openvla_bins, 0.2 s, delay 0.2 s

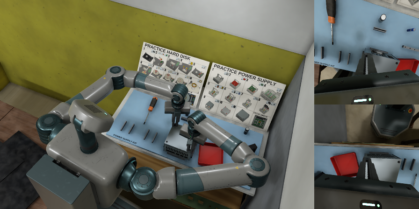R 170 232 1602, -4 63 78, -88 -40 28, 8. L 98 105 1701, -4 63 78, 100 2 3, 8. Base. Camera 1496, 4 -63 -78

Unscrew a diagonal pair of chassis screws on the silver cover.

128 128 128 127 141 144 45 128 128 128 128 141 145 45 128 128 128
